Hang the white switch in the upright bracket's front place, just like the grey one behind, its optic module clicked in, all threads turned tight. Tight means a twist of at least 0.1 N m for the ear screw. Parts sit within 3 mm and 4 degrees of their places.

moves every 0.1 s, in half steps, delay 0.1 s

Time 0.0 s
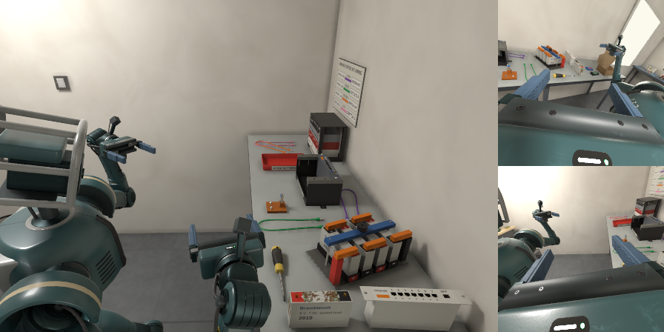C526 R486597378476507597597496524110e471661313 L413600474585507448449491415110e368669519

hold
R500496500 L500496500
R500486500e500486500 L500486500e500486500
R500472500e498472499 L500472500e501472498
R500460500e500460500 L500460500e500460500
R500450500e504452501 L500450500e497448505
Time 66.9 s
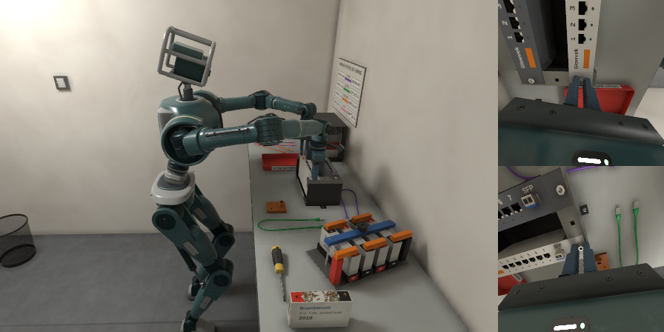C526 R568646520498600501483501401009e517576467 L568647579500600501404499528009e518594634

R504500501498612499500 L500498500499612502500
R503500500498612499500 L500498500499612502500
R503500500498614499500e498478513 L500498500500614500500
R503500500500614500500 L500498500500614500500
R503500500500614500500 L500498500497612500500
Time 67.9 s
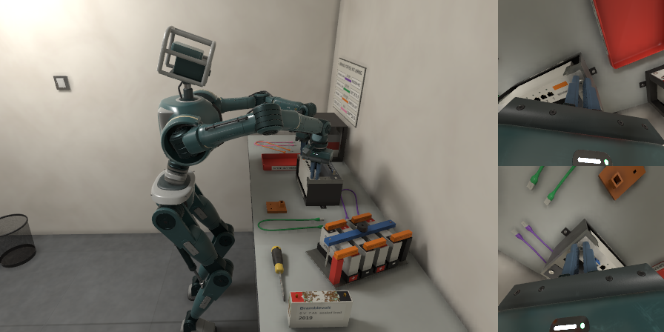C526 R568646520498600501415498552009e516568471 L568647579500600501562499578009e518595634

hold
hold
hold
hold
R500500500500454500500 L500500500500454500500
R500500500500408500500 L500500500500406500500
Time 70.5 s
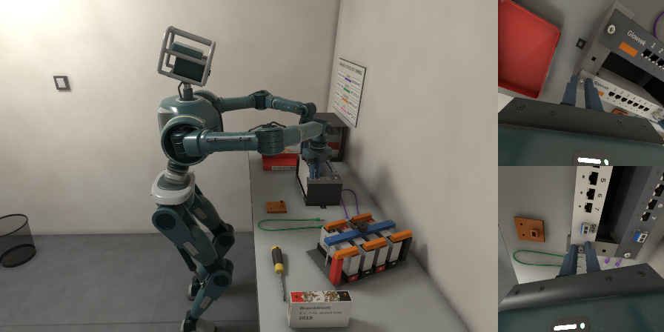C526 R568646520499600501588500547015e518583465 L568647579500600501536501407015e518594635

R502504501500388500500 L500500500502386501500
R500504503500386500500 L500500500500388500500
R499504502500386500500 L500500500500388500500
R501504498500386500500 L500500500502386501500
R501504498500386500500 L501500498502386501500
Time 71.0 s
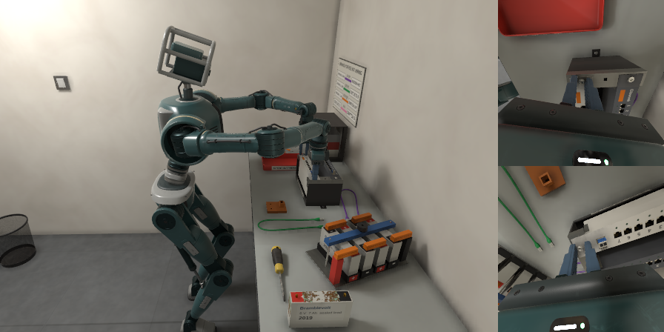C526 R568646520499600501503499600015e518585465 L568647579499600501599501485015e518594635

R500504500500402500485 L501500498501402498485
R500504500500480500500 L502502501500480500500
R500504500500564500500 L500502503500564500500
R500504503500606500500e499492502 L500502500500606500500
R500504503500614500500 L500502500500612500500
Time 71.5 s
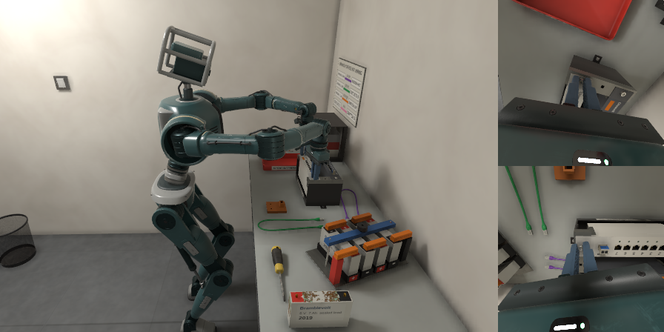C526 R568646519499600501485499599009e518587464 L568647579500600501600500502010e518594634

R500504503500616500500 L500502500499612502500
R500504503500616500500e499486504 L500502500499614502500
R500504503500616500500 L500502500499614502500
R500504503500616500500 L500500500500614500500
R500504503500616500500 L500500500500612500500
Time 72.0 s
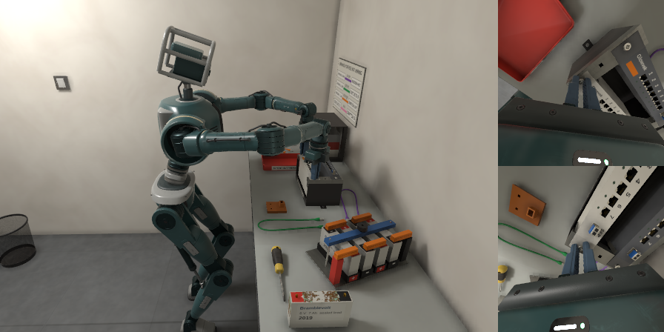C526 R568646519499600501578500563009e518584465 L568647579499600501552501415010e518595634

R500504503500616500500 L502500501499612502500
R500504503500614500500 L500500500499614502500e501496498
R500504503500616500500 L500500500497614500500
R502502504500616500500e498486506 L501500498497612500500
R502502504500616500500 L501500498500612500500
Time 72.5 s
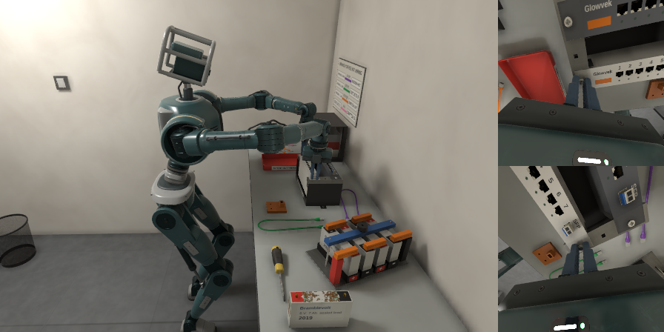C526 R568646519499600501593502464009e518582465 L568647579499600501452501412010e518594634

R503502502500616500500 L501500498500614500500
R503502502500616500500 L501500498499614502500
R503502502500616500500e498484506 L501500498497614500500
R503502502501614498500 L501500498497614500500
R503502502501614498500 L501500498499612502500
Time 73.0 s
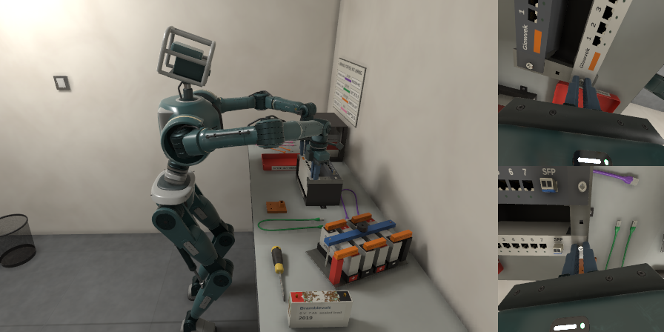C526 R568646519498600501516502401009e518578466 L568647579500600501400500497010e518595634

R502502501500616500500 L500500497499612502500
R502502501500616500500 L498500499499614502500
R503502500500616500500e497480510 L498500499499614502500
R503502500498616499500 L498500499499612502500
R503502500498616499500 L498500499499612502500
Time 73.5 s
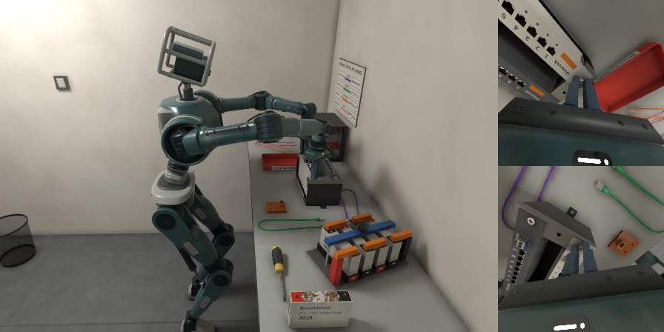C526 R568646520498600502423500437009e517574468 L568647579500600501447499585010e518595634

R503502500500616500500 L498500499499614502500e500494500
R503502500500616500500 L498500499499614502500
R503502500500616500500 L498500499499614502500
R503502500500608500500 L498500499499604502500
R503502500500570500500 L497500500500566500500
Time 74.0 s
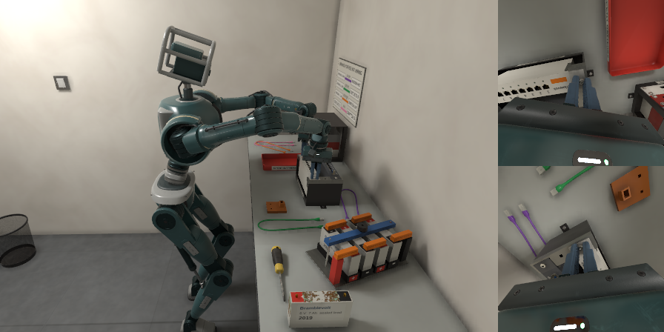C526 R568646520498600502406498535009e516570470 L568647579500600501547499588010e518595634

R503502500500528500510 L499500502500524500510
R501502498500508500506 L499500502500504503506
L500500500
hold
hold
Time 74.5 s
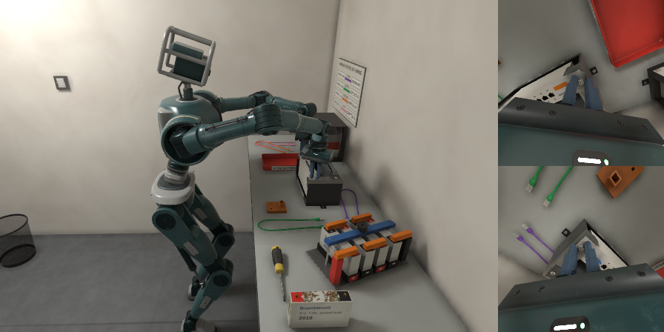C526 R568646520498600502416498553015e516569471 L568647579499600501563500577016e518595634

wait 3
L502500501
hold
hold
R500502500500454500500 L500500500501454498500
R502502501500408500500 L500500500501408498500
R502502501500388500500 L500502500500388500500
R502502501500386500500 L502502501500386500500
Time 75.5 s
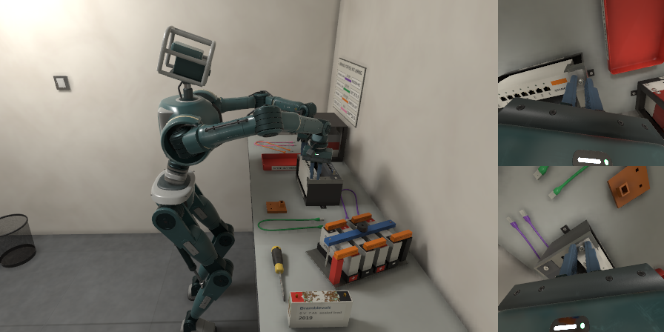C526 R568646519498600501403498524015e516570470 L568647579500600501535499594016e518595634

R499504502500386500500 L502502501500386500500
R499504502500388500500e502512494 L500500500500388500500
R499504502500386500500 L500500500500388500500
R501504498500386500500 L500502500500388500500
R501504496500388500500 L501502498502386501500
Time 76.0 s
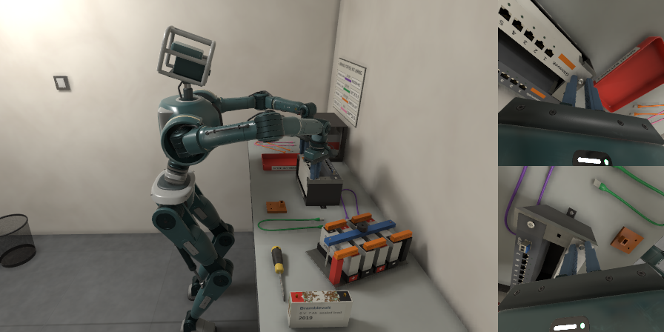C526 R568646520499600501431500427015e517575468 L568647580499600501436499577016e518595634

R501504498500388500500 L501500498502386501500
R503504500500386500500 L500500500501386498500
R503504500500386500500 L500502500501388498500
R500504500500386500500 L500500500500388500500e501494498
R499504502500386500500e500508497 L500500500502386501500
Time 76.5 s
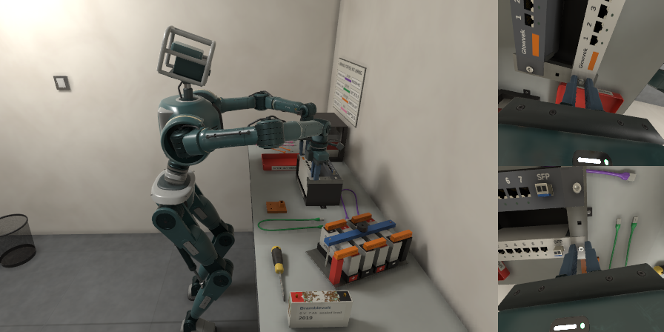C526 R568646519498600501528502404015e518579466 L568647579500600501401500483016e518595634

R499504502500386500500 L502500501502386501500
R498504499500388500500 L500500500501388498500
R500504497500388500500 L500500500501388498500
R501504498500386500500 L500502500500388500500
R501504498500386500500 L503502500500386500500
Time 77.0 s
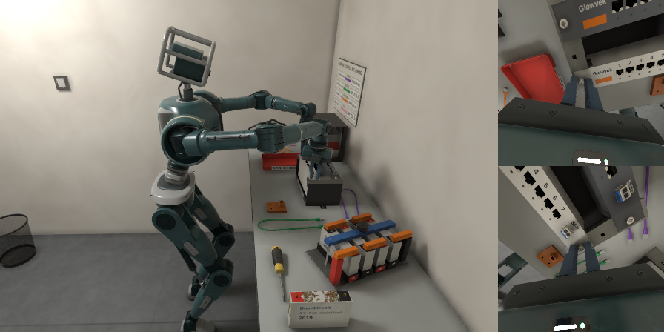C526 R568646520499600502597501476016e518582465 L568647579500600501465501406016e518594634

R501504498500388500500e501506498 L501500498500386500500
R500504503500388500500 L500500500502388501500
R502504501500386500500 L500502500502388501500
R500504500500386500500 L500502500501386498500
R501504498500388500500 L502500501501386498500
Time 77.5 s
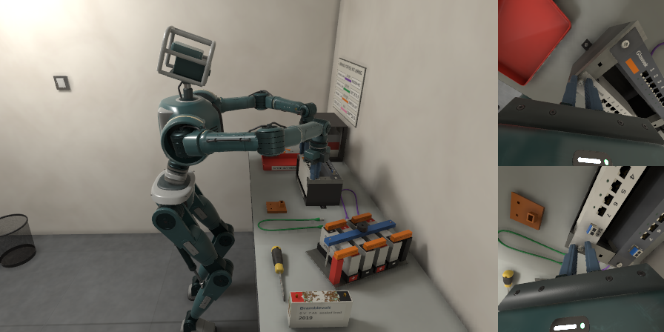C526 R568646520499600501569500572015e518584465 L568647579499600501563501423016e518594634

R503504500500388500500 L502500501502386501500
R502504501500386500500 L501500498502388501500
R500504500500386500500e500500500 L501502498500388500500
R500504500500402500484 L502500501500402500484
R502504501500480500500 L500500503500480500500
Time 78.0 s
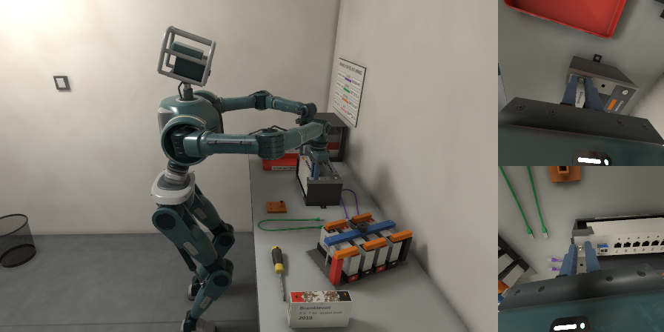C526 R568646520499600501472498596015e518586464 L568647579499600501599500516016e518594634

R502504501500562500500 L500500500500564500500
R500504503500604500500 L502500501500604500500
R500504503500614500500 L500500500500612500500
R500504503500616500500 L500500500499612502500
R500504503500616500500e499490502 L500500500499614502500e498494499
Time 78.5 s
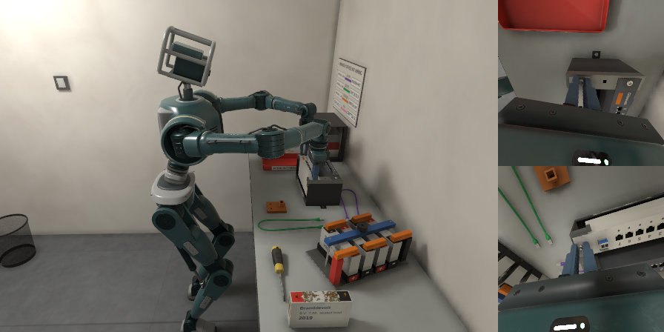C526 R568646519499600501515499599009e518586464 L568647579500600501596501472009e518595634

R500504503500616500500 L500500500499614502500
R500504503500616500500 L500500500500614500500
R500504503500616500500 L500500500499612502500
R500504503500616500500e499488504 L500500500499612502500
R500504503500616500500 L500500500499614502500
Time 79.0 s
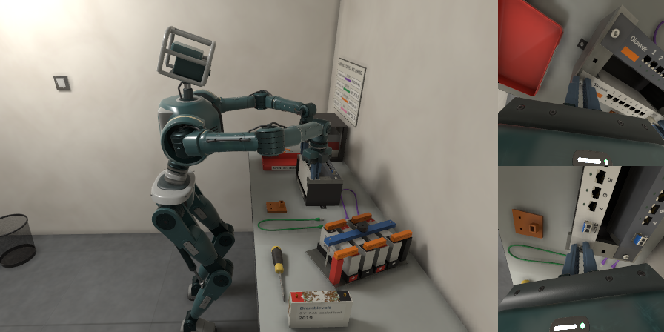C526 R568646519499600501593501536009e518584465 L568647579500600501524501403010e518594634

R500504503500616500500 L500500500499614502500
R500504503500616500500 L500500500499614502500
R502504501500614500500e499488504 L502500501498612499500
R502504501500614500500 L502500501497612500500
R503504502500616500500 L502500501499614502500
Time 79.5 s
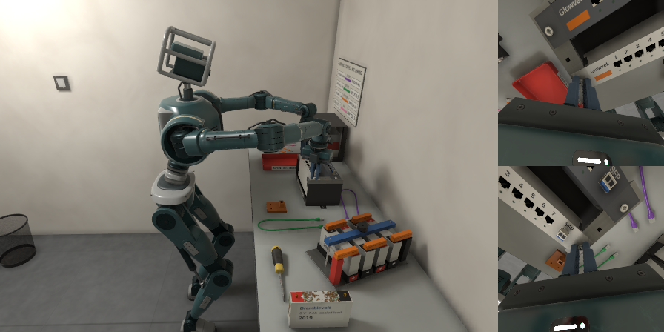C526 R568646519499600501578502438009e518581465 L568647579500600501428501431009e518595634

R502504501500616500500 L502500501500614500500
R502504501500616500500e500486507 L502500501500612500500
R502504501500616500500 L502500501500612500500
R502504501500616500500 L502500501500614500500
R502504501500616500500 L502500501499614502500
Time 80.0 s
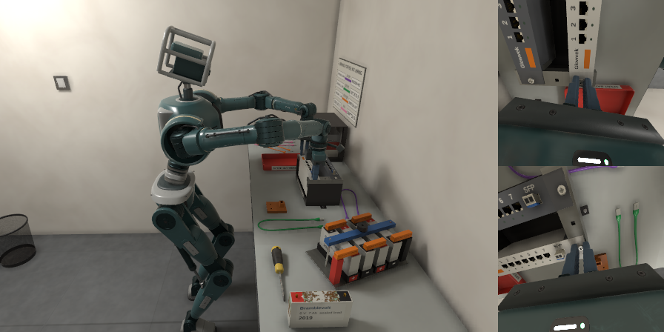C526 R568646519499600502485501401009e517577467 L568647579500600501404499527010e518595634

R502504501500616500500e497480510 L502500501499612502500
R503504500500616500500 L502500501500612500500
R503504500500616500500 L502500501500614500500
R503504500500616500500 L502500501500614500500
R503504500500616500500 L502500501500614500500
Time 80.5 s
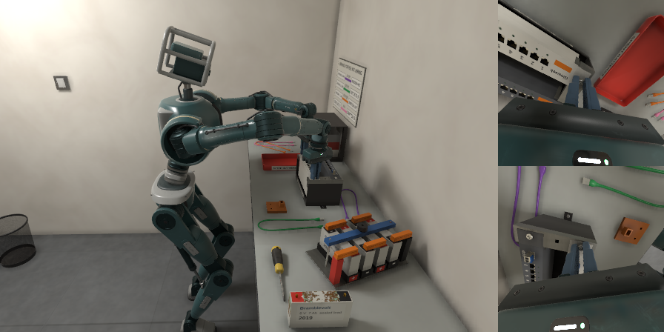C526 R568646520499600501407499463009e517573469 L568647579500600501476499597009e518595634

R503504500500616500500 L502500501499612502500
R503502500500608500500 L502500501499604502500
R503502500500570500500 L502500501500566500500
R503502500500528500510 L502500501500526500510
R503502500500508500507 L502500501500504500506
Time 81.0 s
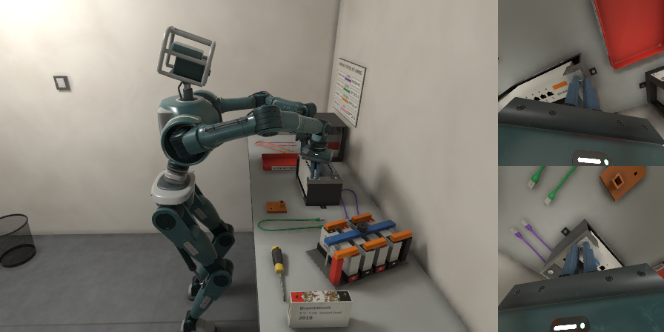C526 R568646520499600501414498550009e516570471 L568647579499600501561500579009e518596634

L501502498500500500500
hold
hold
hold
R499504502500454500500 L500500500500454500500e500494500
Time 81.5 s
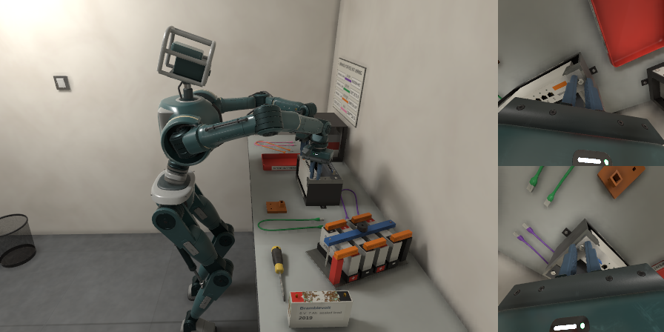C526 R568646519499600501415498553016e516569471 L568647579500600501563500578016e518595634

R499504502500408500500 L500502500500408500500
R500504497500390500500 L500502500500388500500
R501504498500388500500 L500502500502386501500
R502504501500386500500 L500502500502386501500
R500504503500386500500 L500502500501388498500
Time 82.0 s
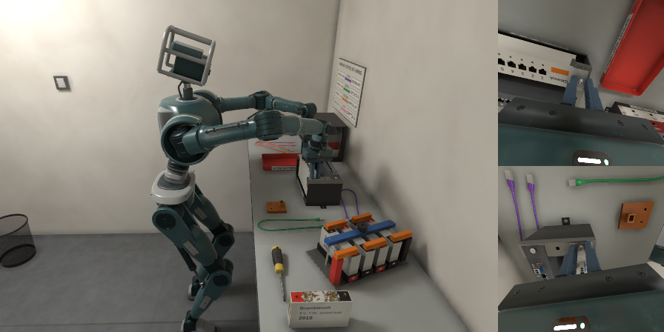C526 R568646519499600501404499472016e517573469 L568647579499600501483499598016e518595634

R500504500500386500500 L502502501501388498500
R500504500500386500500e501512496 L502502501500386500500
R500504500500386500500 L502502501500386500500
R501504498500388500500e501508498 L502502501502388501500e500494500
R503504500500388500500 L502502501500388500500
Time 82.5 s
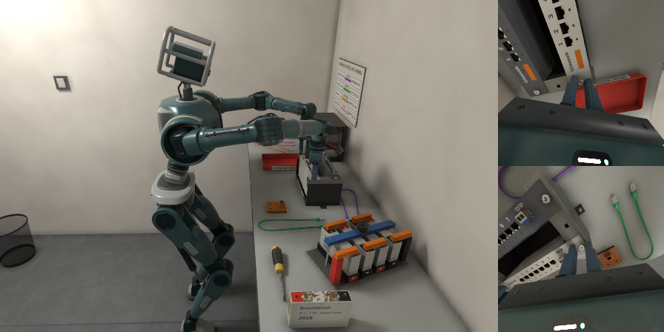C526 R568646520499600501477501403016e517577467 L568647579500600501406499535015e518595634

R502504501500386500500 L502502501500386500500
R502504501500386500500 L500502503500386500500
R500504500500386500500 L502502501502386501500
R500504500500386500500 L500502500502388501500
R500504500500386500500 L500502500503388500500
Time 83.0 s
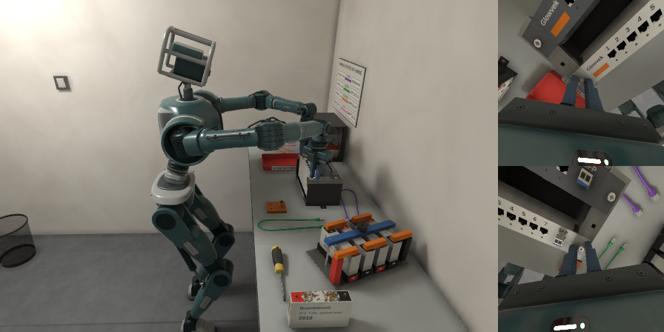C526 R568646520499600502573502432016e518580466 L568647579499600501423500436015e518594634

R501504498500388500500 L499502502503386500500
R500504500500388500500 L500502500500386500500
R500504500500386500500 L503502500500386500500
R502504501500386500500 L503502500500388500500
R503504500500386500500e500502500 L500502500502388501500
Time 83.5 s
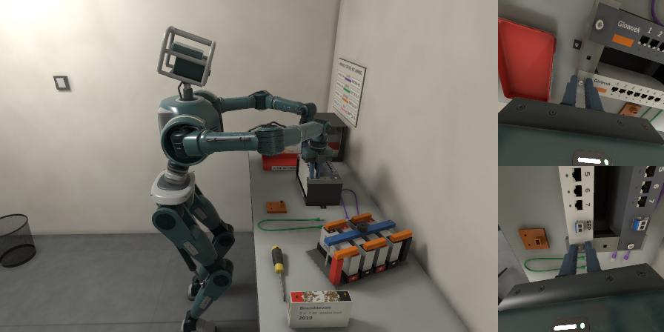C526 R568646520499600501596501529016e518583465 L568647579499600501517501401016e518595634

R502504501500388500500 L502502501502386501500
R500504500500388500500 L502502501503386500500
R501504498500386500500 L502502501501388498500
R501504498500386500500 L502502501500386500500
R503504500500386500500 L500502500500386500500
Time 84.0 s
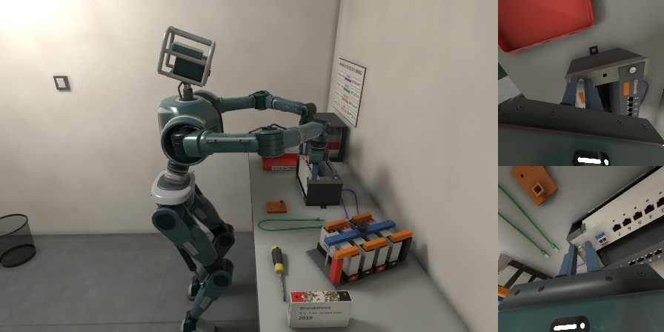C526 R568646520499600501523499597016e518585465 L568647579500600501594500465015e518595634

R503504500500386500500 L500502500502388501500
R502504501500402500484 L500502500502402501484
R502504501500480500500 L502502501500478500500
R502504501500564500500e499490502 L502502501500564500500
R500504503500606500500 L502502501500606500500
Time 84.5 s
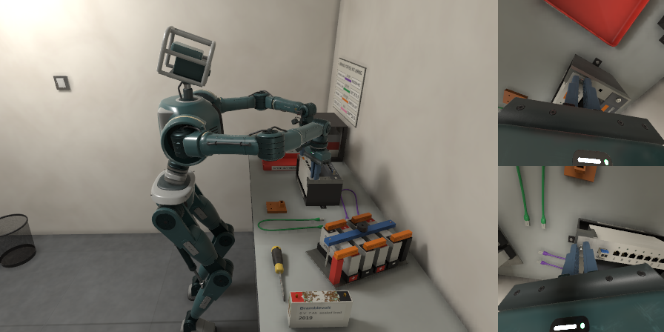C526 R568646519499600501465498594010e518587464 L568647579500600501597500523010e518595634

R500504503500614500500 L502502501500612500500
R500504503500614500500 L502502501499612502500e501496498
R500504503500616500500 L502502501499614502500
R500504503500616500500 L502502501500614500500
R500504503500616500500 L502502501500612500500
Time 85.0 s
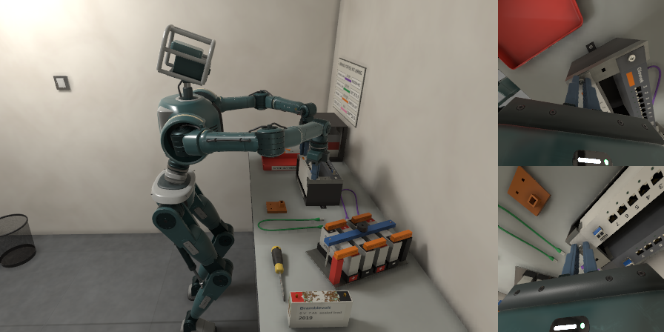C526 R568646519499600501563500578009e518584464 L568647579499600501569501428009e518594634

R500504503500616500500 L502502501500612500500
R500504503500616500500 L502502501499614502500
R500504503500614500500e500488507 L502502501499614502500
R500504503500614500500 L502502501500614500500
R500504503500616500500 L502502501498612499500
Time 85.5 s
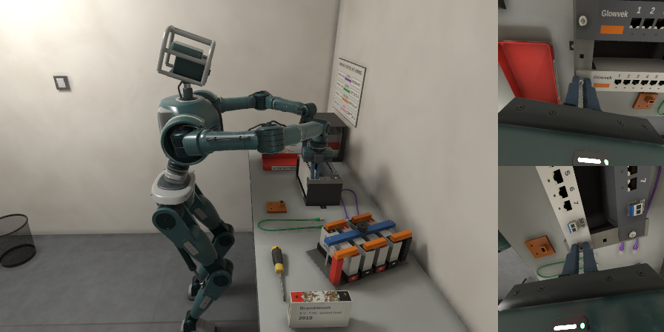C526 R568646519499600501599501485009e518582465 L568647579499600501472501404009e518595634

R502504504500616500500 L502502501499612502500e500496500
R503504502500616500500 L502502501499614502500
R502504501500616500500 L502502501500614500500
R502504501500616500500e497486505 L502502501500614500500
R500504500500616500500 L502502501500614500500
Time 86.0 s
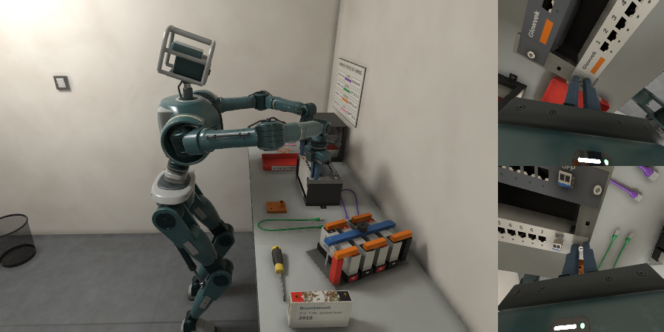C526 R568646519499600501537502407010e518580466 L568647579500600501403500476010e518595634

R502504501500616500500 L501502498499614502500
R502504501500616500500 L501502498499614502500
R502504501500616500500 L501502498499614502500
R502504501500616500500e499482509 L500502500499614502500
R500504503500616500500 L500502500500614500500
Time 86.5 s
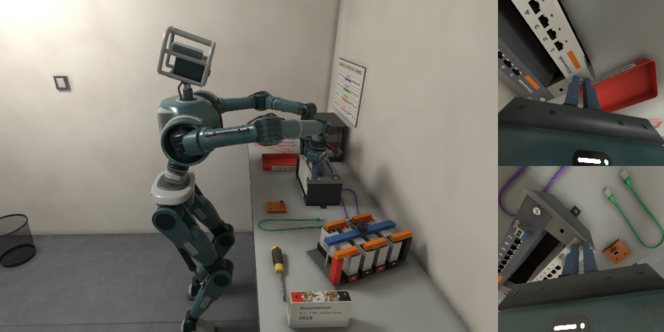C526 R568646519499600501438500421010e517577467 L568647579499600501430499572010e518595634

R500504503500616500500 L500502500500614500500
R502504501500616500500 L502502501499614502500
R502504501500616500500 L502502501499614502500
R503504500500616500500e496480512 L500502500500614500500
R503504500500610500500 L502502501500606500500
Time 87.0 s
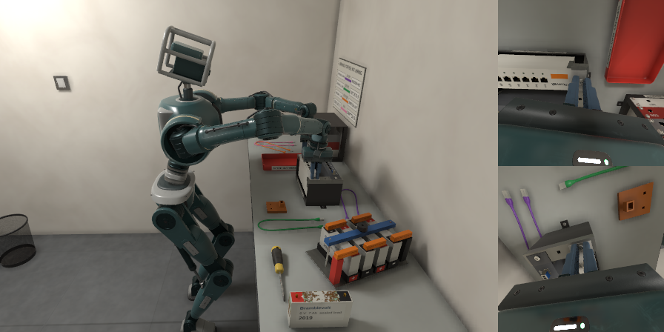C526 R568646520499600501401498514010e517572469 L568647579500600501527499596010e518595634

R503504500500570500500 L502502501500568500500
R503504500500528500510 L502502501500526500510
R501504498500508500506 L502502501500504500506
hold
hold
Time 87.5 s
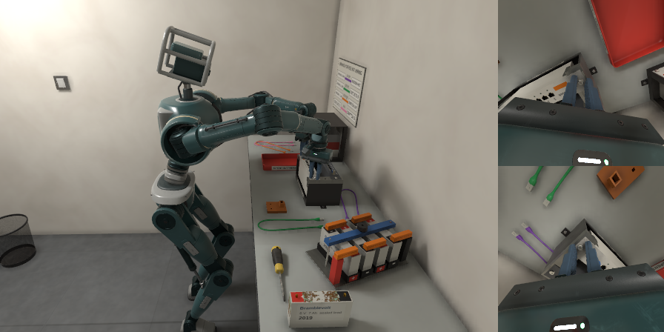C526 R568646520499600502415498552015e516569471 L568647579500600501563499578015e518596634

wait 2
R501496498500502500515 L501494498500500500515
R501486498500500500500 L500484500
R499468494501496496500 L497470505500496497500e496478509
R494456488500492493530 L492458511500490493532
R488450479499484487500 L488452521499482487500
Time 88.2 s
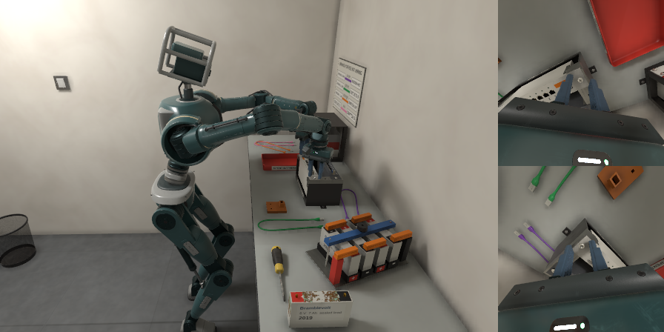C526 R568643519500600502414499551030e515568470 L568644580500600501562499579030e517593635

R484452471500476483500 L483450527497476483500
R480452466499472480500 L479452534494472481500
R479452463498470479500 L477454535493470478500
R481452462496470478500 L479454537493470478500
R481454464496470478500 L479454537492472480500
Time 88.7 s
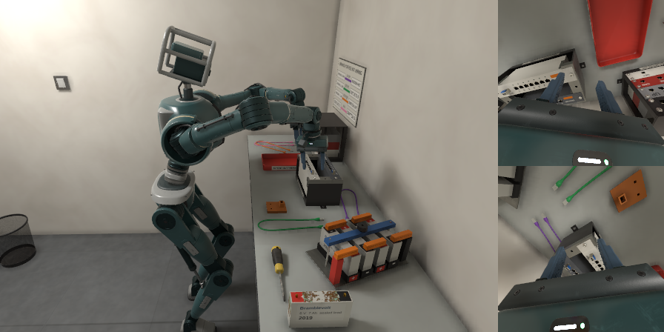C526 R564630511516599503406514532060e505560457 L563631587517599499542494590060e510588648

R480458466494474481500 L479458534491474481500
R482464470493478483500 L482462529490476483500
R489474477495482487500 L488474521494482488500
R493484485497488493500 L494484513496490492500
R497492493500496497500 L498492506
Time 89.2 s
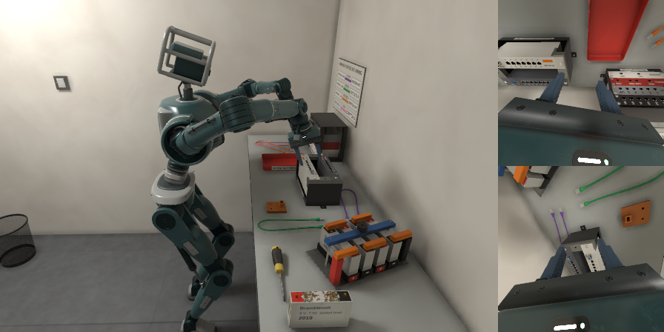C526 R559620503533594504406532509060e493557444 L558620595533594498519496598060e502585659

L500498503500498500500
hold
L500502500
hold
hold
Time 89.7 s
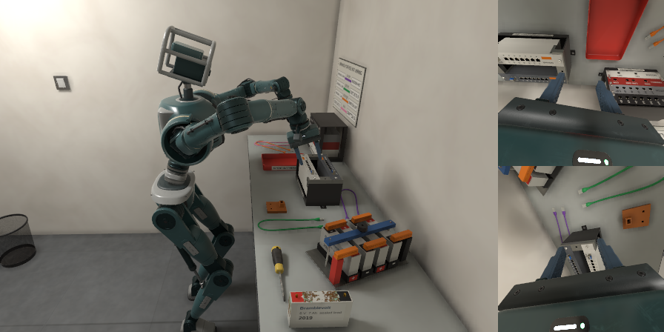C526 R559619502534594504406534507060e492557443 L558619596535594498517496598060e501585660

hold
hold
hold
hold
hold
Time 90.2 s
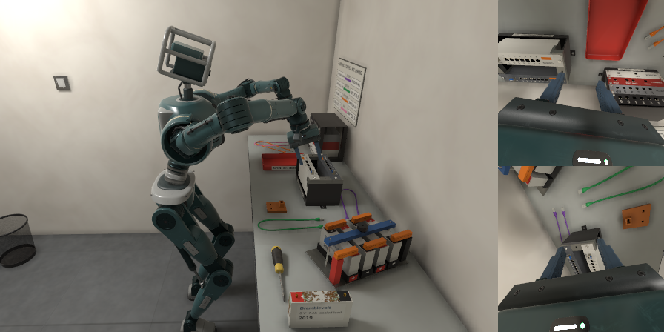C526 R559619502534594504406533507060e492557443 L558619596535594498517496598060e501585660

hold
hold
hold
hold
hold
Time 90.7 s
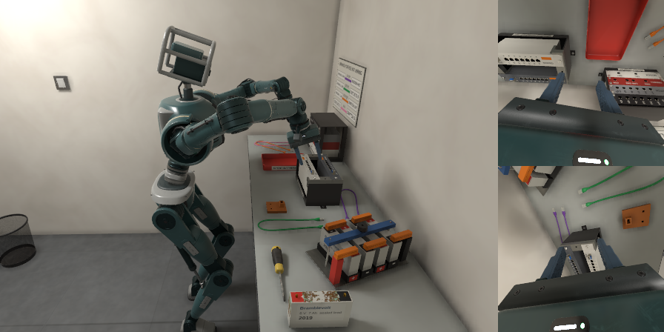C526 R559619502534594504406533507060e492557443 L558619596535594498517496598060e501585660

done
